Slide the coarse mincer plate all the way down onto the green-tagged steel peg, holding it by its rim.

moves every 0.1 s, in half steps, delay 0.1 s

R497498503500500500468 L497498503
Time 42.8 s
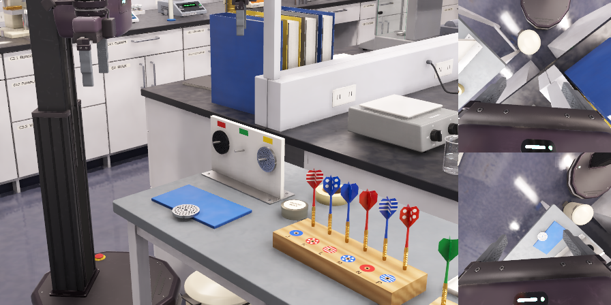C520 R431581585500600500510500599110e389493648 L512582733500600500510500600110e464488795

R501508504501502496500
R509522504502504490500
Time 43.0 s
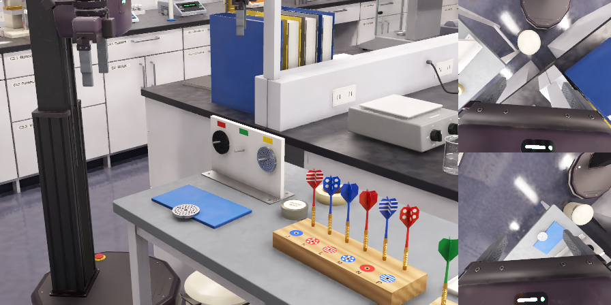C520 R431581585500600500510500599110e389493648 L512582733500600500510500600110e464488795

R518542504504508484500
R525562506505514479500
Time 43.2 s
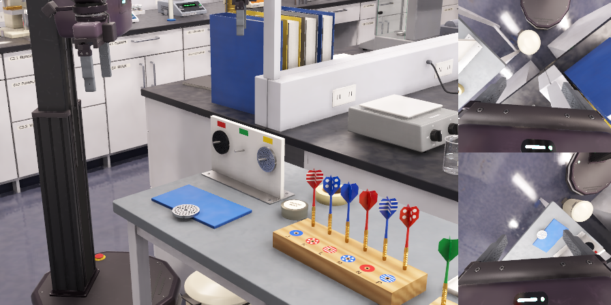C520 R433584585505600502513498599104e387495647 L512582733500600500510500600110e464488795

R535576508506518475500
R541586508506520475500
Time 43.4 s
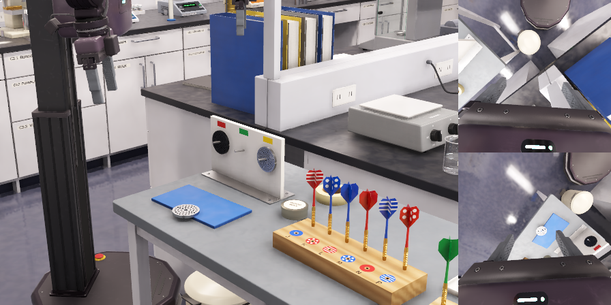C520 R436592585514599503518494598078e383501644 L512582733500600500510500600110e464488795

R548590507505522479500
R550590507506522485500
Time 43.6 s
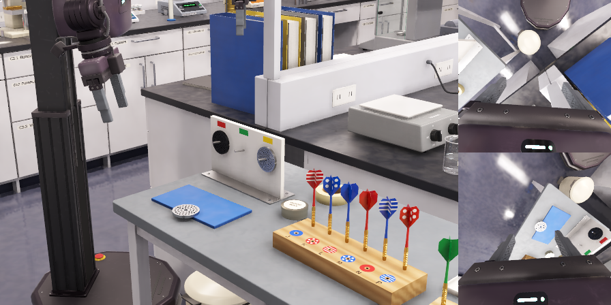C520 R441602586523597504525490596078e380508642 L512582733500600500510500600110e464488795

R552588508504520491500
R552586508503520497500
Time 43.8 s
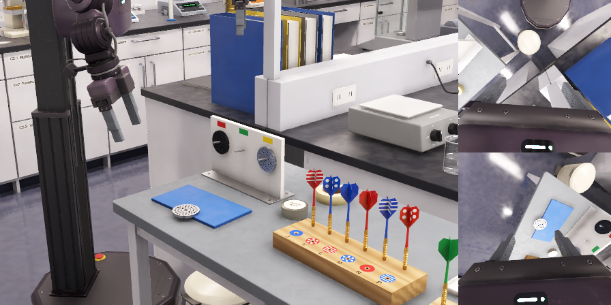C520 R447613586528596505533486593078e380515638 L512582733500600500510500600110e464488795

R552584506501522502500
R552582506503522507500
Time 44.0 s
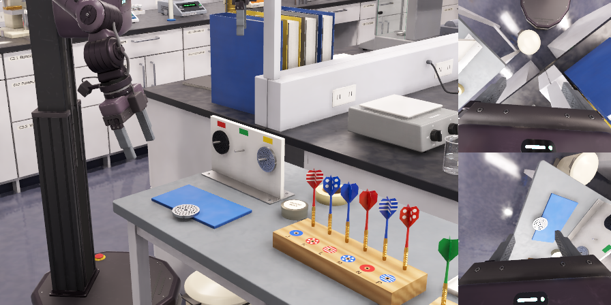C520 R454623587529596504540485590078e383521635 L512582733500600500510500600110e464488795

R556580505503522513500
R556580505504520519500
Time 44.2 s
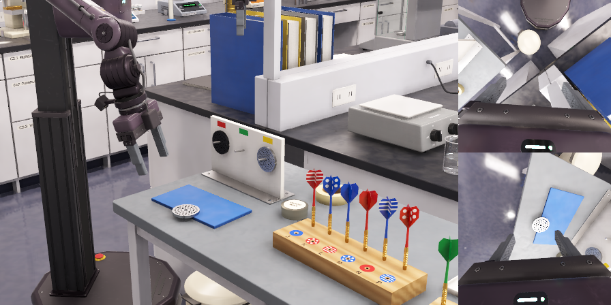C520 R460632587526597503548485586078e389528633 L512582733500600500510500600110e464488795

R554574508501518523500
R546564513500514529500
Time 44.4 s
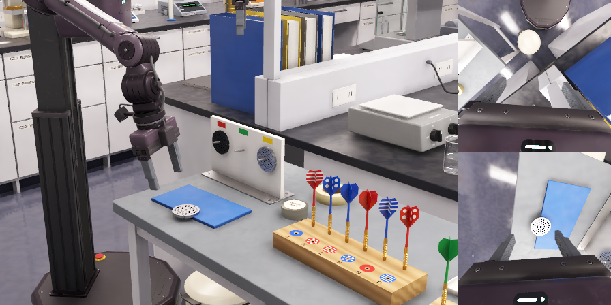C520 R467641587518598503555488582078e399539630 L512582733500600500510500600110e464488795

R536546514498510526500
R524528514497506520500
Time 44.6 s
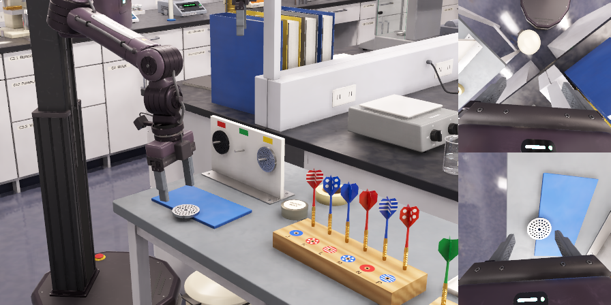C520 R472648588508600502561494579078e410551631 L512582733500600500510500599110e464488795

R510510509497502512500
R501500506 L495498503
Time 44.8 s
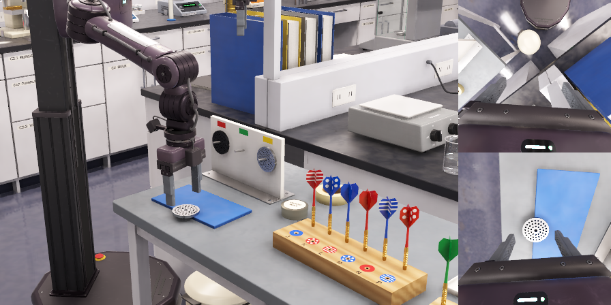C520 R475651589501600501562498578078e419556634 L512582733500600500510500599110e464487795

hold
R495498503
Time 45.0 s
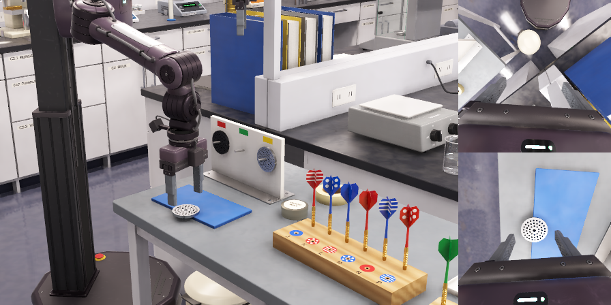C520 R475651589500600501562499578078e421557634 L512582733500600500510500600110e464487795

hold
hold
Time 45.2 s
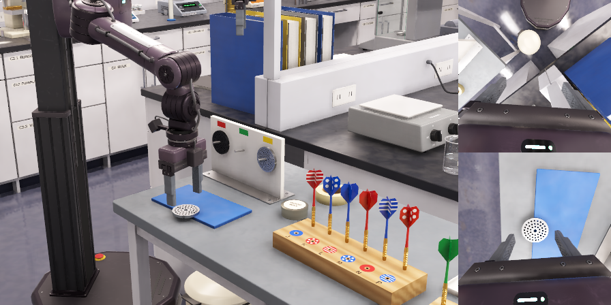C520 R475651589500600501562499578078e421557634 L512582733500600500510500600110e464487795

hold
R496494507
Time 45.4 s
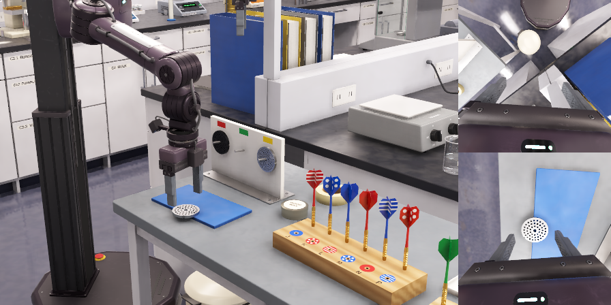C520 R475651589500600501562499578078e421557634 L512582733500600500510500600110e464488795

R494494509
hold
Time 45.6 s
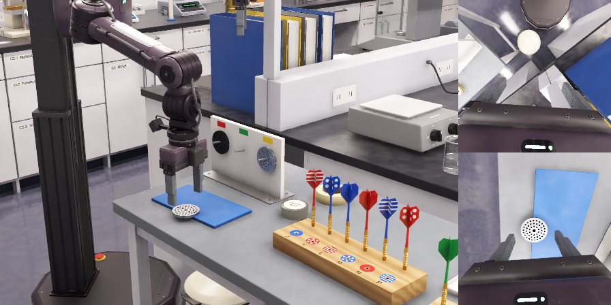C520 R475651590500600501562499578078e421557634 L512582733500600500510500600110e464488795

R497496503
hold
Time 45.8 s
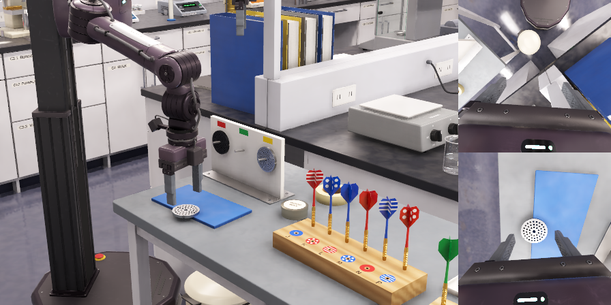C520 R474651590500600501562499578078e420557634 L512582733500600500510500600110e464488795

hold
R497506503
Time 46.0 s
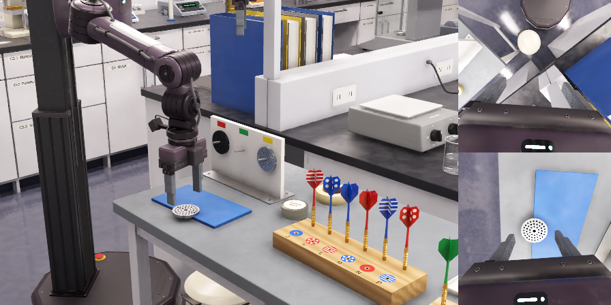C520 R475651590500600501562499578078e420557634 L512582733500600500510500600110e464488795

R498518501498502501500
R498524501
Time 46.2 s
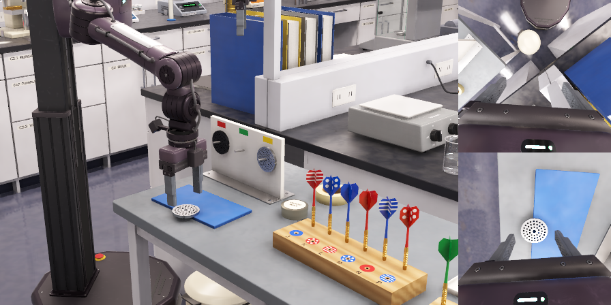C520 R475652589500600501562500578078e421557634 L512582733500600500510500600110e464488795

R500524502
R497520503
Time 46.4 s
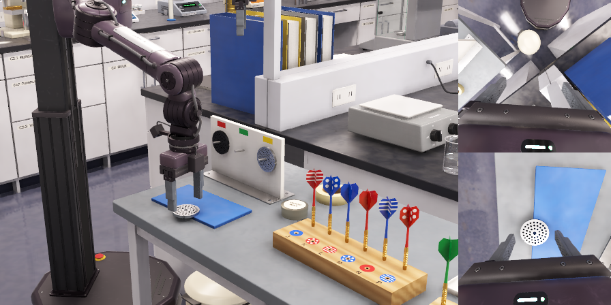C520 R475655589499600500563501578078e423559635 L512582733500600500510500600110e464488795

R497514503
R497508505
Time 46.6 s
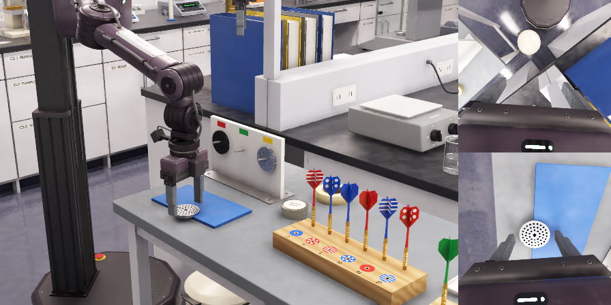C520 R475658589499600500563500578078e424560636 L512582733500600500510500600110e464488795

R497506505
hold
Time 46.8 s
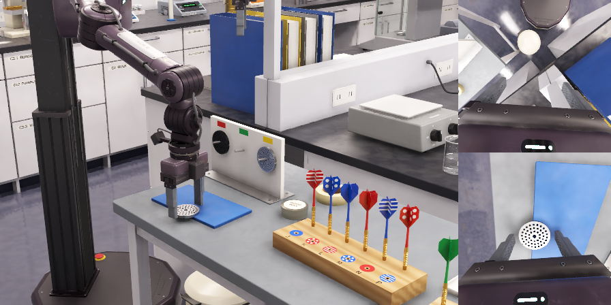C520 R475659589500600500563500578078e425561636 L512582733500600500510500600110e464487795

hold
R497496505500500500460
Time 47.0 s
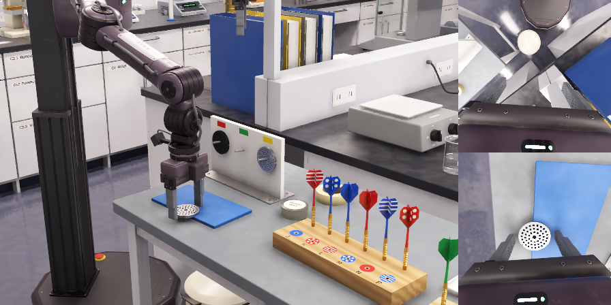C520 R475659589500600500563500578078e425561637 L512582733500600500510500600110e464487795

R495496505500500500460
R495498505500500500460
R497498503500500500460
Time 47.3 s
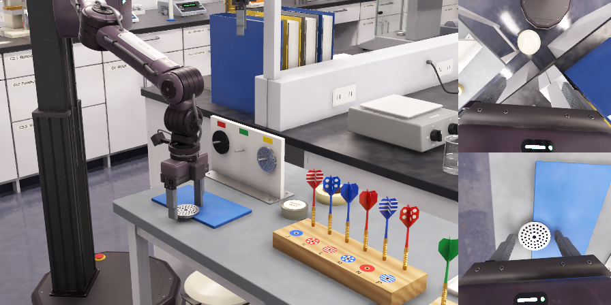C520 R475659589499600500563500578071e425561637 L512582733500600500510500600110e464487795

R497498503500500500490
R497498505500500500490
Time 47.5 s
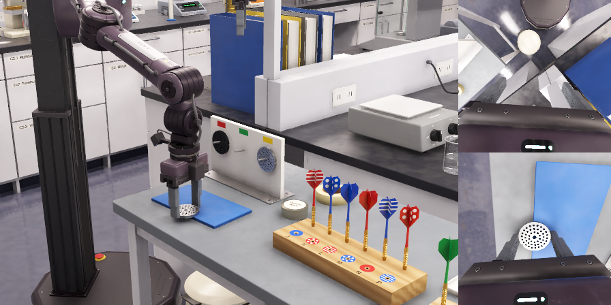C520 R475659589499600500563500578061e426561637 L512582733500600500510500600110e464487795

R497498505498500500490
hold
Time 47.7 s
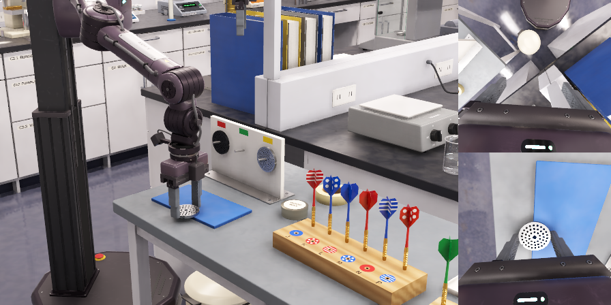C520 R475659589499600500563500578061e426561637 L512582733500600500510500600110e464488795

hold
hold
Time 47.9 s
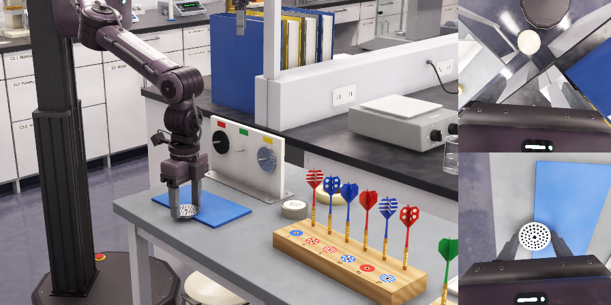C520 R475659589500600499563501578061e425561637 L512582733500600500510500600110e464488795

R497498505500500500500
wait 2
R497482505
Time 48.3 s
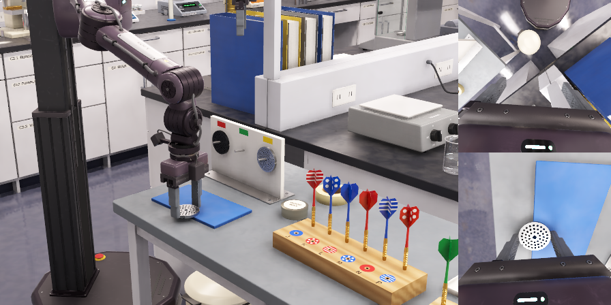C520 R475659589500600500563501578061e425561637 L512582733500600500510500600110e464488795

R498468508503500497500
R507458514509504486500
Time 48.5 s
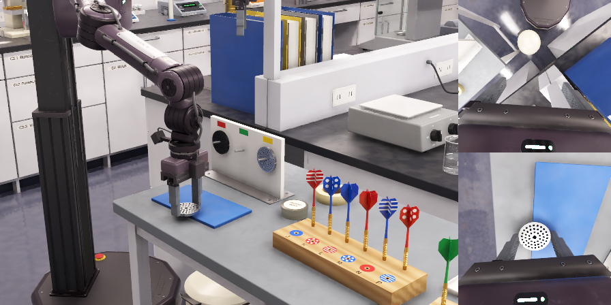C520 R475657589500600500563500578061e425561636 L512582733500600500510500600110e464488795

R519454523517506473500
R528448529523508462500
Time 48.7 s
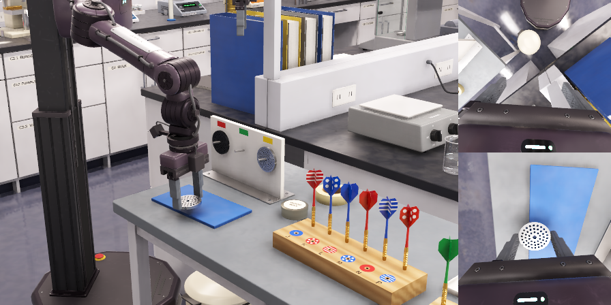C520 R477653591507600504564492576061e421558635 L512582733500600500510500600110e464487795

R531446534528510457500
R535448537532510458500
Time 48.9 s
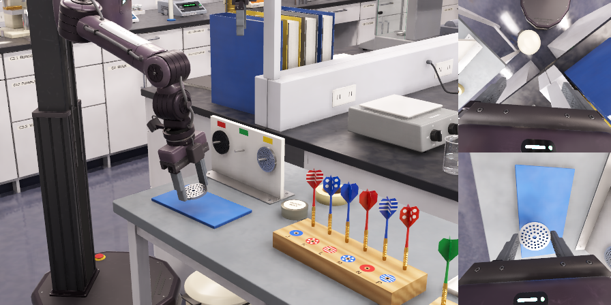C520 R481647594522597513564476573061e415556633 L512582733500600500510500600110e464487795

R537452535534510459500
R537460535536510459500
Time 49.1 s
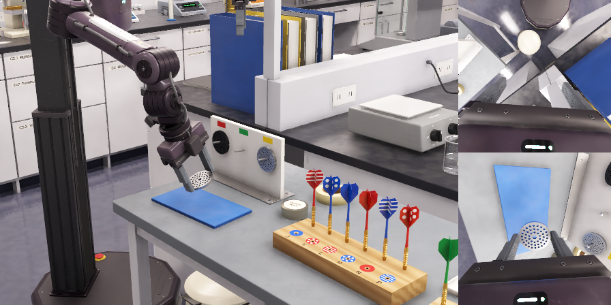C520 R485642597537590524561457566061e410553632 L512582733500600500510500600110e464487795

R535470535538508460500e491512502
R532478532538506460500e502528509
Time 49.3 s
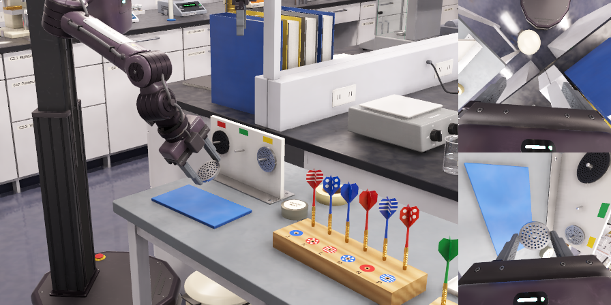C520 R489638601551579534556440557061e407553631 L512582733500600500510500600110e464488795

R530484532538506460500
R525494533536508459500
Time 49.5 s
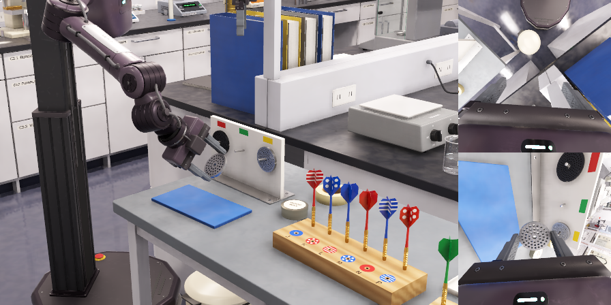C520 R493637604562565544546424546061e407555632 L512582733500600500510500600110e464488795

R523498532536508459500
R519498531536510461500
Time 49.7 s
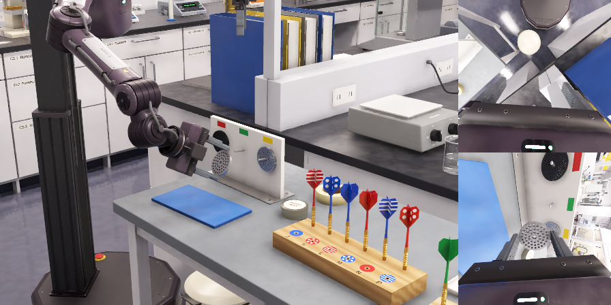C520 R496637606573548550535412533061e408561633 L512582733500600500510500600110e464488795

R521496532534510461500
R516498530529508464500
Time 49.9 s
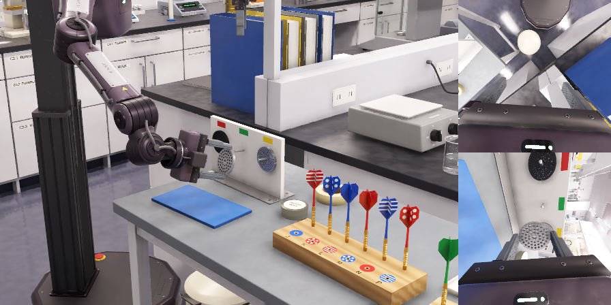C520 R499637609580529552522404519061e410568636 L512582733500600500510500599110e464488795

R512494527526506469500
R508494520520506478500
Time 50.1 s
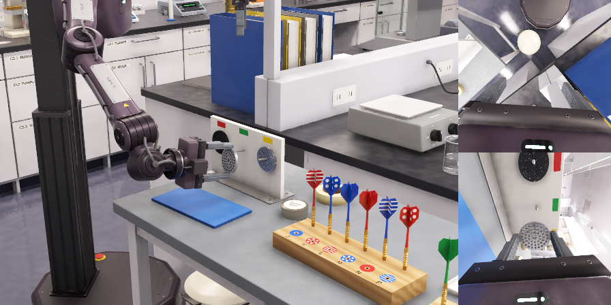C520 R501637612584512552509401508061e414575639 L512582733500600500510500600110e464488795

R503496515512504484500
R500496510
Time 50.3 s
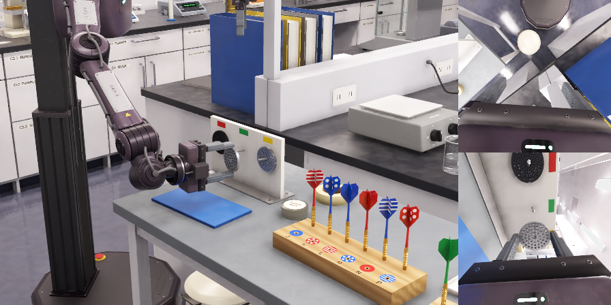C520 R502637613586502551502400501061e416579642 L512582733500600500510500600110e464488795

hold
R497494505
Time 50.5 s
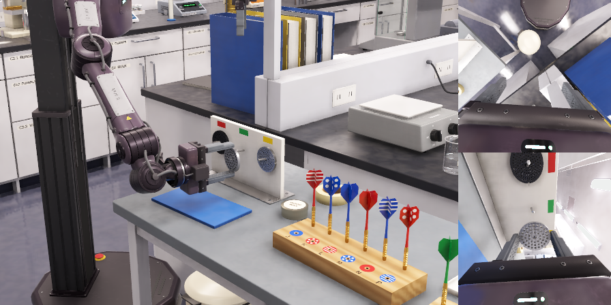C520 R502637614586500551500400500061e417580643 L512582733500600500510500600110e464488795

hold
R496494507
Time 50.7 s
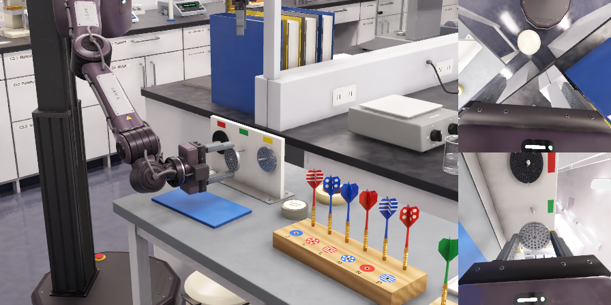C520 R502637614586500551500400500061e417580643 L512582733500600500510500600110e464488795

R494494517500496500500
R491494529500490500500
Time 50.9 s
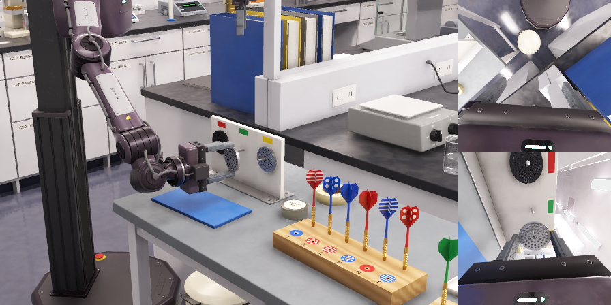C520 R502636614586500551500400500061e417580643 L512582733500600500510500600110e464488795

R487492540500484500500
R487490546500482500500
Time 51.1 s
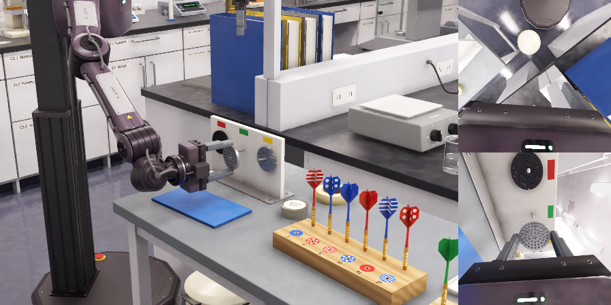C520 R501636618583500555500400500061e416580643 L512582733500600500510500600110e464488795

R494492542500486500500
R503494533500490500500
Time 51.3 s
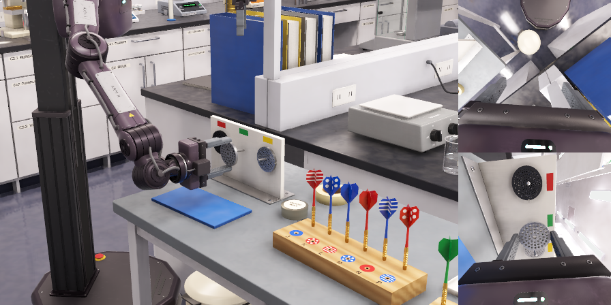C520 R500636622579500561500400500061e415579642 L512582733500600500510500600110e464488795

R505496524
R507496514
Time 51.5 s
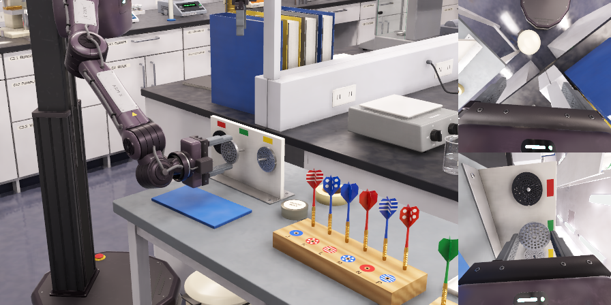C520 R501636625578500563500400500061e415578642 L512582733500600500510500600110e464488795

R506498512
R504498511
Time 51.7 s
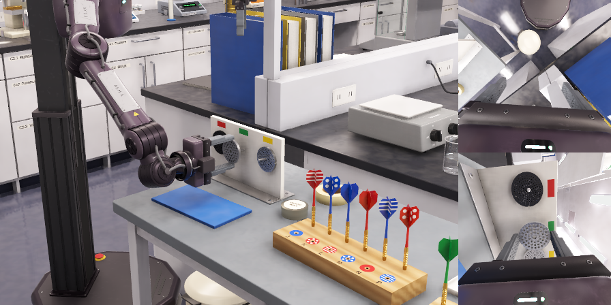C520 R502636626578501563501400500061e415578642 L512582733500600500510500600110e464488795

R504496511
R504496511
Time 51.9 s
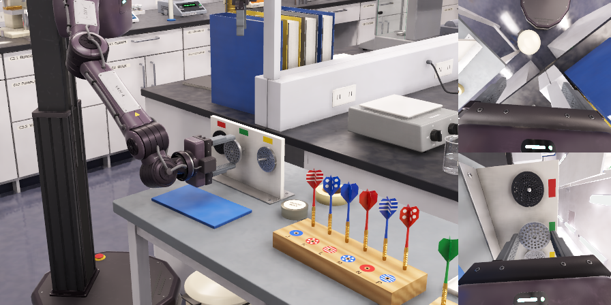C520 R503636626578501563500400500061e415579642 L512582733500600500510500600110e464488795

R504498511
R506496512
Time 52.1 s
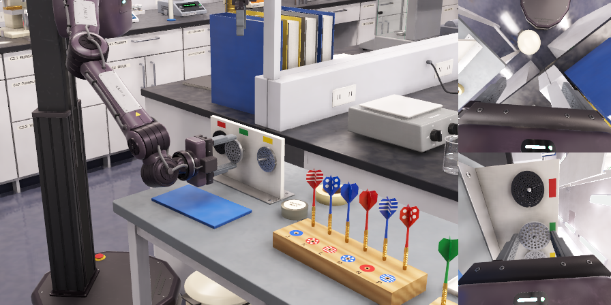C520 R503636627578501563501400500061e415579642 L512582733500600500510500599110e464488795

R507496512
R507496514
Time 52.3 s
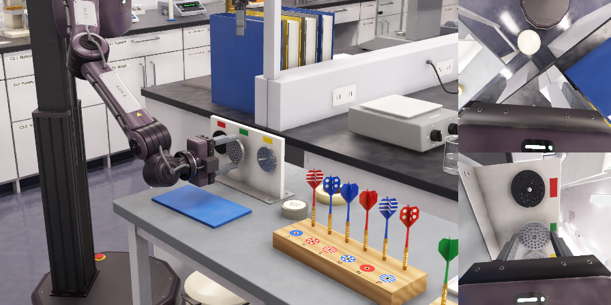C520 R505637628578501563501400500061e416579642 L512582733500600500510500600110e464488795

R509496516
R510496517
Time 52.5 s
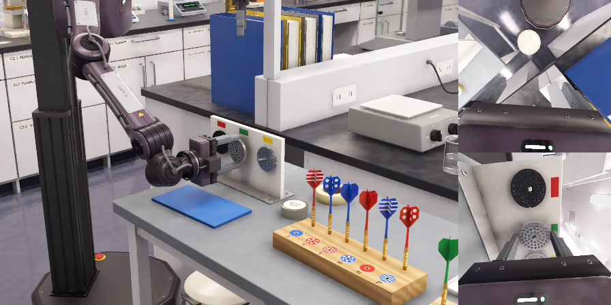C520 R506637629578501563501400500061e416579643 L512582733500600500510500600110e464488795

R509496514
R507496514
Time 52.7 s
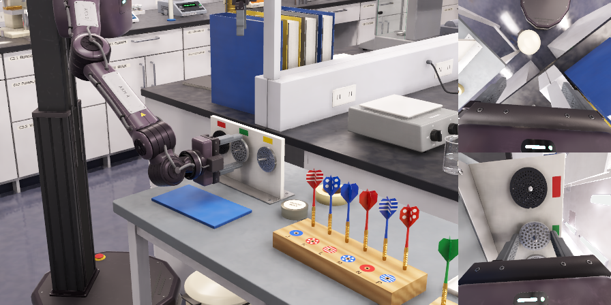C520 R507637630578501563501400500061e416580643 L512582733500600500510500600110e464488795

R507496514
R506496512
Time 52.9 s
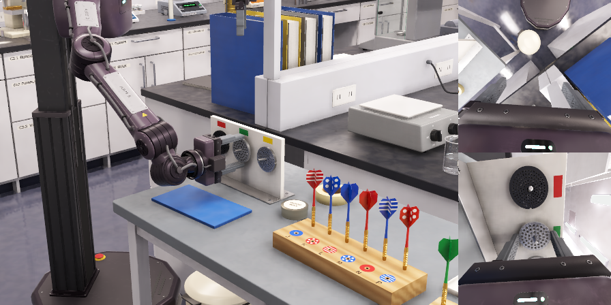C520 R509637631578501563501400500061e417580643 L512582733500600500510500600110e464488795

hold
R499494506
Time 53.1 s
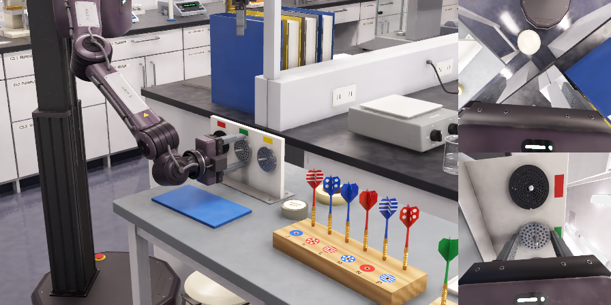C520 R509637631578501563501400500061e417580644 L512582733500600500510500600110e464488795

hold
hold
R499496506500500500517
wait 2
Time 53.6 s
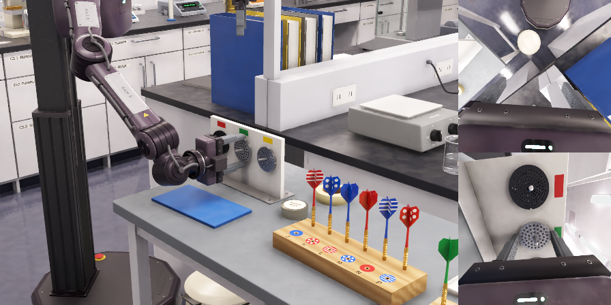C520 R509637631578501563501400500061e418580644 L512582733500600500510500600110e464488795

R499496506
hold
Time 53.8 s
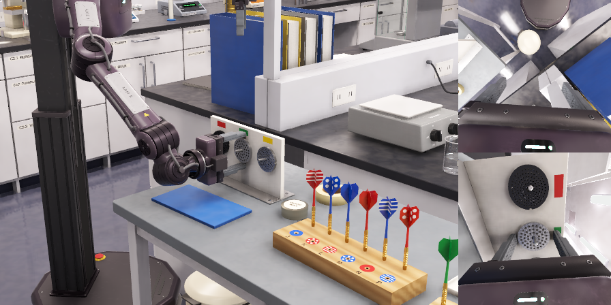C520 R509637632577501563501400500078e418580644 L512582733500600500510500600110e464488795

hold
R492496500
R481494492
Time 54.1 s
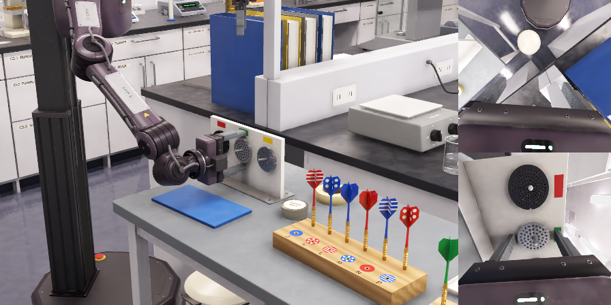C520 R509637632577500563500400500078e418580644 L512582733500600500510500600110e464488795

R468492480
R452488468
